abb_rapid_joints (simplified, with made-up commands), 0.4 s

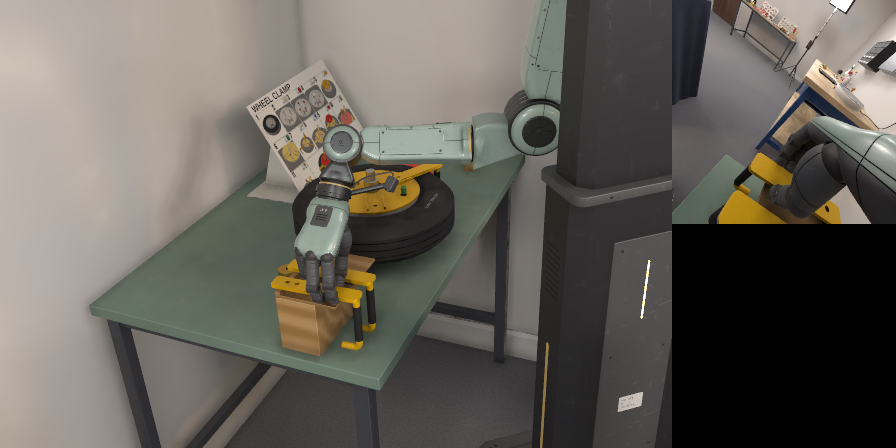R joints -71 2 89 35 -78 -71, 106 441 884, 0 0 -100, -75 66 0, 25, tips 19 32 148, 31 76 150, 9 77 150, -13 49 73. Torso joints 834. Base. Camera -1041 678 1647, 86 -19 -47, -26 -96 -8
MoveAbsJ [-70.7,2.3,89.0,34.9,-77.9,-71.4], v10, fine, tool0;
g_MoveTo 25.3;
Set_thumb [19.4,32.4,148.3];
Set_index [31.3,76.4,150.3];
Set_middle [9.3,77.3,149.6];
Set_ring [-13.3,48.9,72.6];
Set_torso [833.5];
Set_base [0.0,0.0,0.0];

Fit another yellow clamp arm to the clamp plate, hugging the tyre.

MoveAbsJ [-70.9,1.7,91.5,34.6,-79.2,-70.1], v30, fine, tool0;
g_MoveTo 10.8;
Set_thumb [23.6,71.3,132.3];
Set_index [27.8,54.7,142.6];
Set_middle [7.3,59.1,141.5];
Set_ring [-13.3,50.7,68.2];
Set_base [0.1,0.0,0.0];
